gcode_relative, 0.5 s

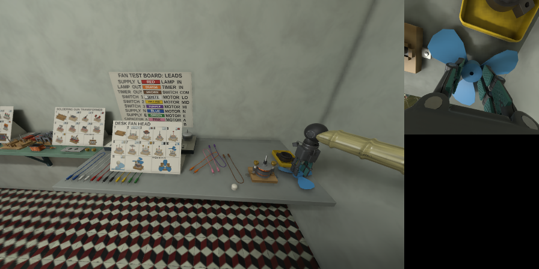R 707 -522 52, 0 0 -100, -5 -100 0, 40. Base. Camera 142 -1 560, 89 1 -46, 1 -100 0

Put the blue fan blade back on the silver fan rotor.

G91 G1 X0.4 Y17.5 Z85.5 A0.2 B-0.2 C12.1 S30.7
